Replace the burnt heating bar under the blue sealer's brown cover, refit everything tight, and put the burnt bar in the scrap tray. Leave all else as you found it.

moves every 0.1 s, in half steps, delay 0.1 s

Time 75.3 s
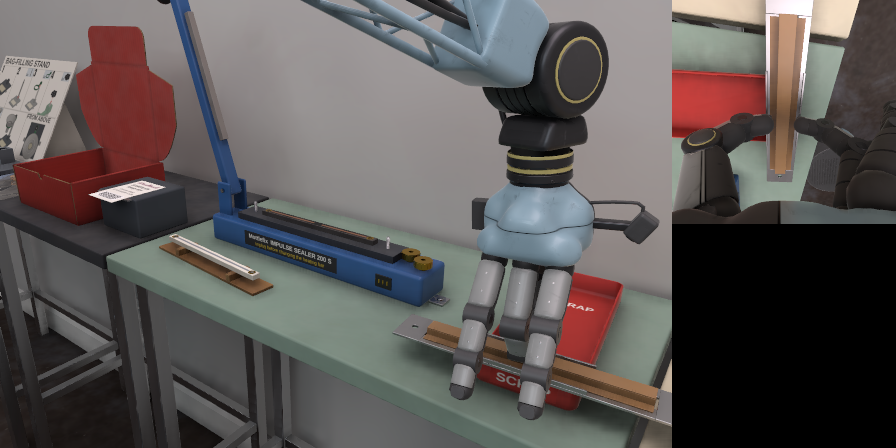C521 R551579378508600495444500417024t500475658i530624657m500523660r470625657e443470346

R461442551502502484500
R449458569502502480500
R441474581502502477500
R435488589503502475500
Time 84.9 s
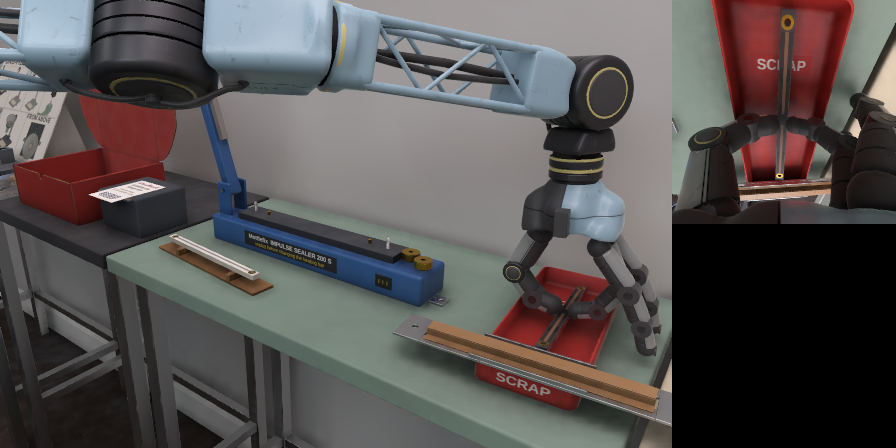C521 R574590409505600493583491444006t500483658i530594676m500512660r470594676e458505390

Rt500504498m500495498
Rt500500501m500499500
Rt500499500m500501500
hold
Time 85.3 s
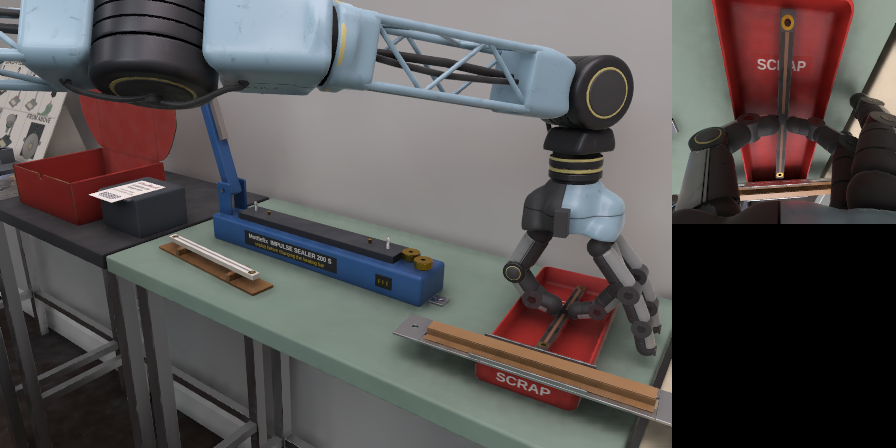C521 R574590409505600493583491444007t500482658i530594676m500512661r470595676e458505390

Rt500498500i500504498m500503500r500504498
Rt500495500i500517491m500506500r500516492
Rt500497500i500520489r500517491
Ri500516490r500516490
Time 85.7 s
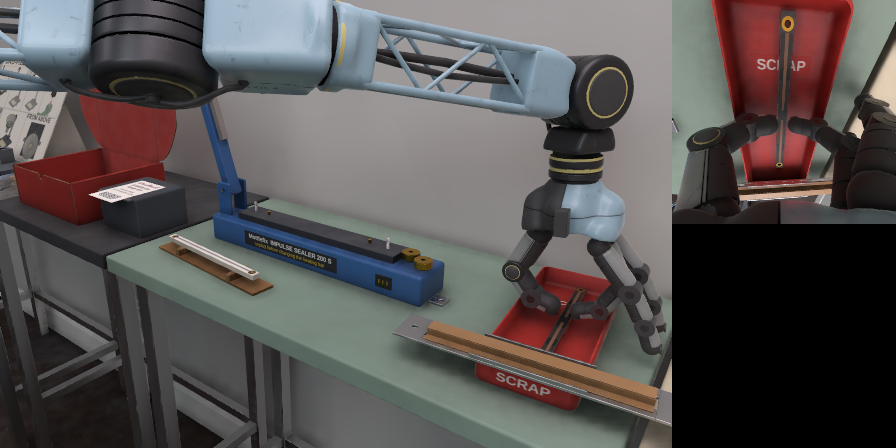C521 R574590409505600493583491444013t500480658i530604672m500516660r470604672e458505390

Rt500499500i500512492r500512491
Ri500507495
Rt500498500
hold
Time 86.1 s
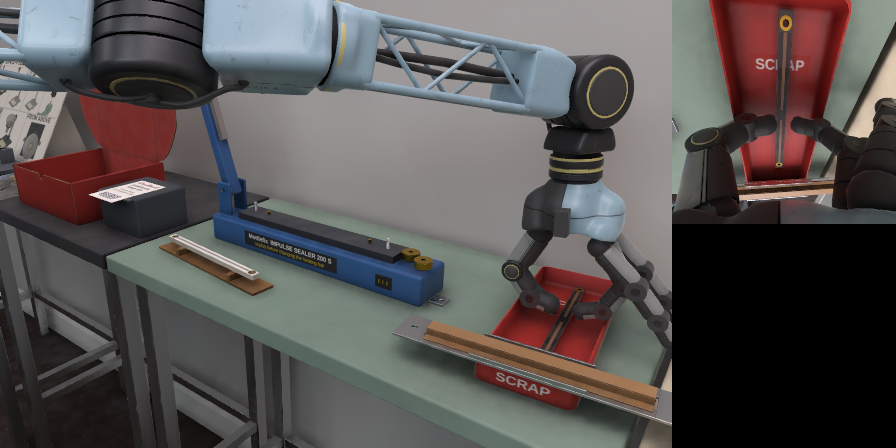C521 R574590409505600493583491444016t500479658i530619662m500519660r470618662e458505390

hold
hold
hold
R500480500t500497501i500502498m500503500r500503498
R499458502i500504497r500504497
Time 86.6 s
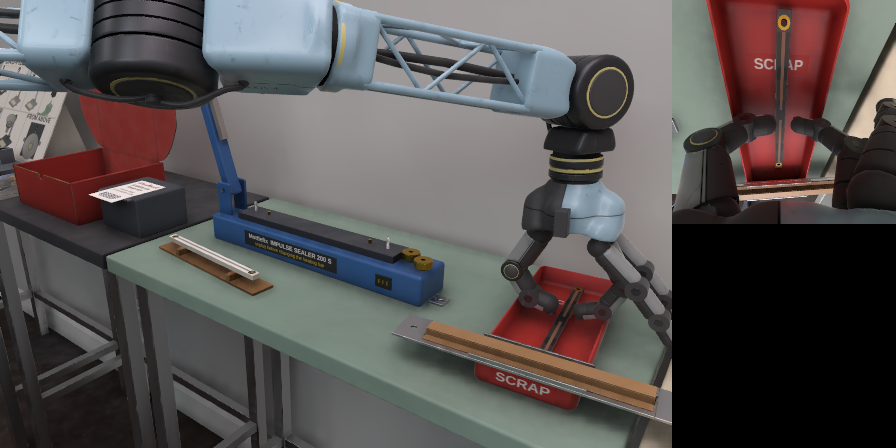C521 R574589409505600493583492444018t500478658i530619661m500519660r470620661e458505390

R494434501501502498500t500498500i500504496r500504497
R489428502502504497500t500500499i500503497r500502498
R479434505503510495500t500501500r500502498
R468448511505514493500i500505496
